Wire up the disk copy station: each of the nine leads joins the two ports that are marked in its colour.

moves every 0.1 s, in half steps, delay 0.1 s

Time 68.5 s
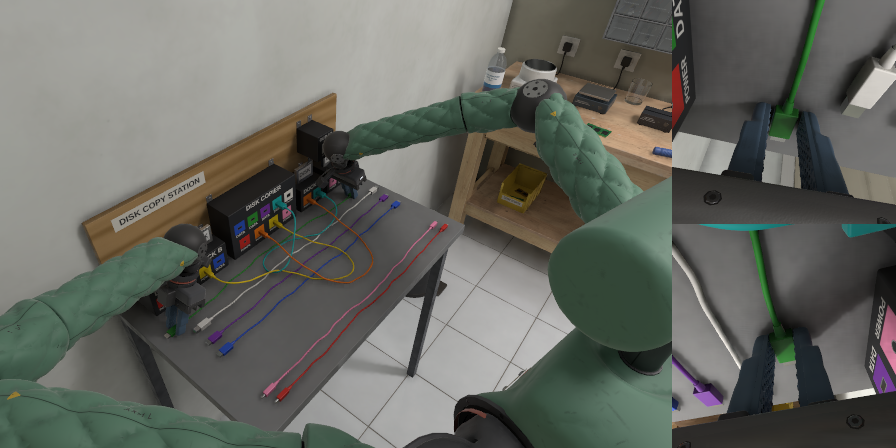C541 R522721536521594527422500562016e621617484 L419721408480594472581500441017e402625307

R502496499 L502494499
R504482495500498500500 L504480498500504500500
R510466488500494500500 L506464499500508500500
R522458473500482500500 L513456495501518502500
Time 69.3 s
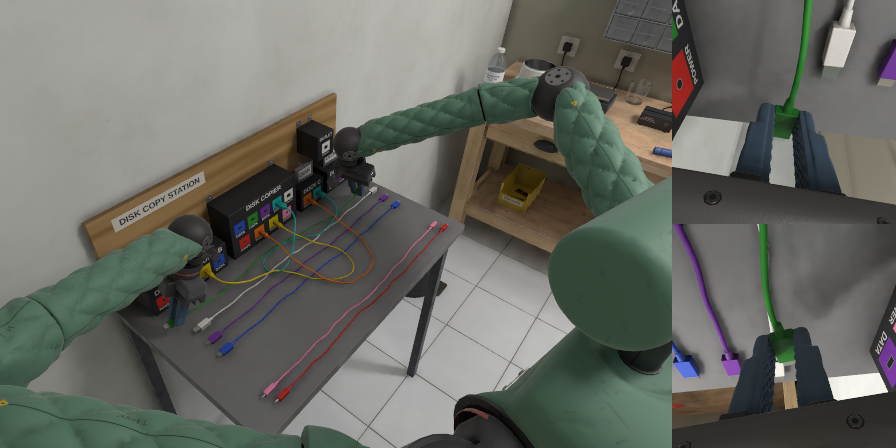C541 R527712528516594531411500546016e632609483 L421711407475594477567500426016e402621303

R495466439500464500500 L513480502498538501500e502492508
R477462435497464499500 L513482507500536500500e502490508
R465462435497464499500 L513486507500536500500e501494506
R459464431500464500500 L513490507500536500500e500498504
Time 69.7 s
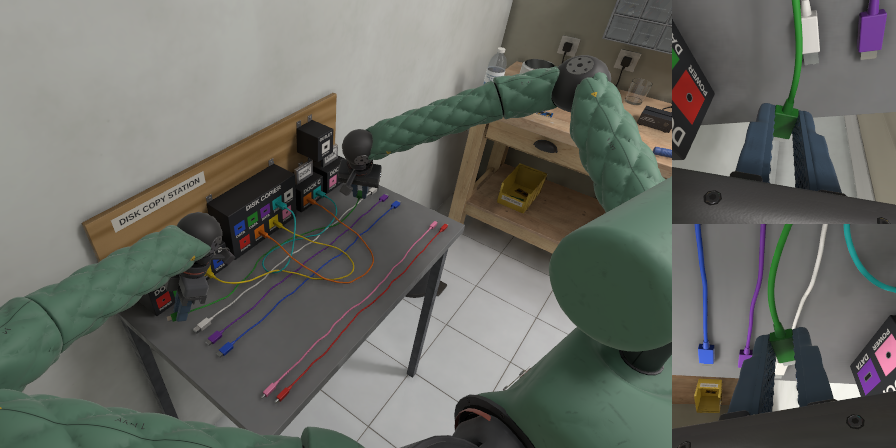C541 R525705515507594534402500520016e638603482 L424707408469594485544500410016e402619301

R456462430501464502500 L512492510500536500500
R453462432500466500500 L513494511500536500500
R450466432498466501500 L513496511502538499500
R444470433498464501500e457494496 L511496512502538499500
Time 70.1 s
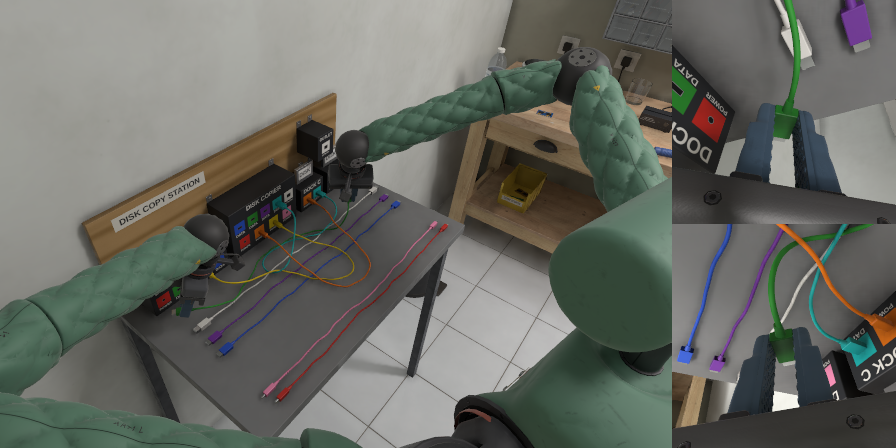C541 R514696498497594534401500489016e634597480 L427706411466594495513500401016e402619299

R441474436500464500500 L511496512500536500500
R435476437500464500500 L513496511500536500500
R432482441498464501500 L513498511501536502500
R427488444498464501500e435512496 L511498512501536502500e503498505
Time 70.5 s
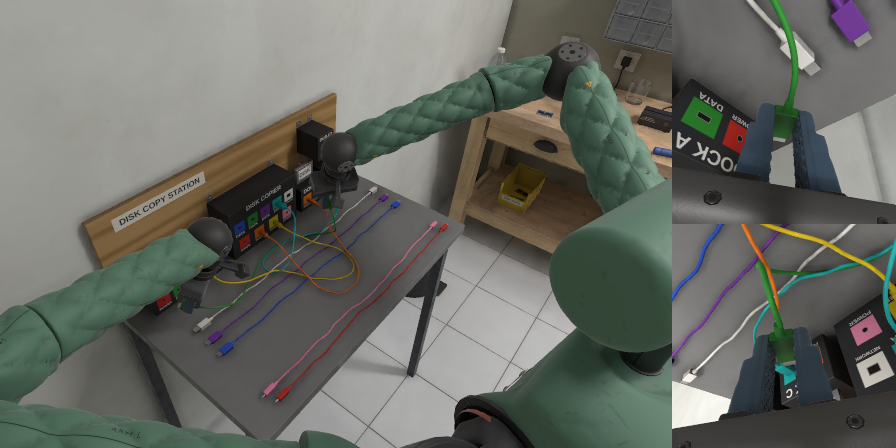C541 R502692486489594532406500466016e627595479 L428706413466594504488500401016e402619298

R421494445500464500500e426514494 L509498513500536500500
R415498448501464502500e422522494 L508500516500536500500
R416504454501464502500e425532495 L505508518500536500500
R420516468499466503500e427540496 L501516522500536500500
